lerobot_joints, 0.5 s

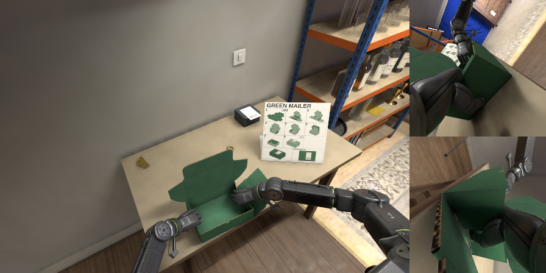R joints 39 44 -61 93 65 -29 -62, 564 -131 798, 62 0 -79, 7 100 5, 0, tips 12 32 104, 18 43 105, 4 41 104, -10 40 102, -23 39 91. L joints 50 37 -68 77 108 -43 -84, 554 83 803, 28 -25 -93, 4 97 -25, 5, tips 12 -31 103, 17 -47 104, 3 -50 103, -10 -52 102, -25 -56 92. Torso joints 714. Base. Camera 145 184 1672, 67 -30 -68, -47 -88 -8
{"right_j1.pos": 39.5, "right_j2.pos": 44.0, "right_j3.pos": -61.4, "right_j4.pos": 93.3, "right_j5.pos": 64.8, "right_j6.pos": -29.4, "right_j7.pos": -61.9, "right_grip.pos": 0, "right_thumb_x.pos": 11.9, "right_thumb_y.pos": 32.0, "right_thumb_z.pos": 103.9, "right_index_x.pos": 17.9, "right_index_y.pos": 42.8, "right_index_z.pos": 104.8, "right_middle_x.pos": 3.5, "right_middle_y.pos": 41.2, "right_middle_z.pos": 104.4, "right_ring_x.pos": -10.2, "right_ring_y.pos": 39.7, "right_ring_z.pos": 102.4, "right_little_x.pos": -22.7, "right_little_y.pos": 38.7, "right_little_z.pos": 91.2, "left_j1.pos": 50.4, "left_j2.pos": 36.6, "left_j3.pos": -68.0, "left_j4.pos": 77.0, "left_j5.pos": 107.8, "left_j6.pos": -43.5, "left_j7.pos": -83.7, "left_grip.pos": 6, "left_thumb_x.pos": 11.7, "left_thumb_y.pos": -31.0, "left_thumb_z.pos": 103.1, "left_index_x.pos": 17.4, "left_index_y.pos": -47.0, "left_index_z.pos": 104.0, "left_middle_x.pos": 3.3, "left_middle_y.pos": -49.7, "left_middle_z.pos": 103.2, "left_ring_x.pos": -10.5, "left_ring_y.pos": -51.6, "left_ring_z.pos": 101.8, "left_little_x.pos": -24.6, "left_little_y.pos": -55.6, "left_little_z.pos": 91.5, "t1.pos": 713.7, "forward.pos": 0.0, "left.pos": 0.0, "turn_left.pos": 0.0}

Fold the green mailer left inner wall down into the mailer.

{"right_j1.pos": 39.7, "right_j2.pos": 43.7, "right_j3.pos": -61.7, "right_j4.pos": 92.6, "right_j5.pos": 65.8, "right_j6.pos": -29.4, "right_j7.pos": -62.8, "right_grip.pos": 0, "right_thumb_x.pos": 15.4, "right_thumb_y.pos": 57.2, "right_thumb_z.pos": 91.9, "right_index_x.pos": 15.0, "right_index_y.pos": 20.0, "right_index_z.pos": 90.8, "right_middle_x.pos": 4.0, "right_middle_y.pos": 36.8, "right_middle_z.pos": 102.3, "right_ring_x.pos": -10.5, "right_ring_y.pos": 39.0, "right_ring_z.pos": 101.9, "right_little_x.pos": -21.6, "right_little_y.pos": 37.8, "right_little_z.pos": 90.7, "left_j1.pos": 49.3, "left_j2.pos": 35.1, "left_j3.pos": -67.4, "left_j4.pos": 74.2, "left_j5.pos": 108.8, "left_j6.pos": -43.8, "left_j7.pos": -86.1, "left_grip.pos": 0, "left_thumb_x.pos": 15.1, "left_thumb_y.pos": -53.0, "left_thumb_z.pos": 93.1, "left_index_x.pos": 17.2, "left_index_y.pos": -37.2, "left_index_z.pos": 100.1, "left_middle_x.pos": 3.4, "left_middle_y.pos": -47.4, "left_middle_z.pos": 102.3, "left_ring_x.pos": -10.4, "left_ring_y.pos": -48.8, "left_ring_z.pos": 100.9, "left_little_x.pos": -22.6, "left_little_y.pos": -54.1, "left_little_z.pos": 91.6, "t1.pos": 711.8, "forward.pos": 0.0, "left.pos": 0.0, "turn_left.pos": 0.0}
